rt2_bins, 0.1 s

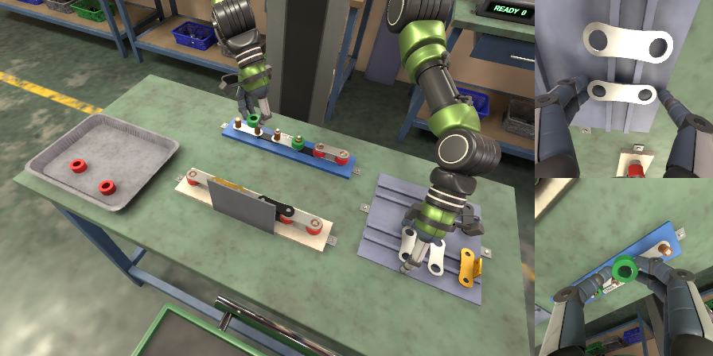R 309 -85 949, 0 -1 -100, -68 -73 1, 28, tips 0 -23 145, 12 22 146, -12 22 146. L 554 309 863, -2 0 -100, 97 -23 -2, 97, tips 0 58 145, 12 -57 147, -12 -57 147. Base. Camera 884 43 1439, -62 -9 -78, -18 98 2

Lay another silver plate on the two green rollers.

0 123 139 129 128 128 135 229 128 128 128 128 128 128 128 128 128 128 128 128 128 128 128 57 128 128 128 128 128 128 128 128 128 128 128 128
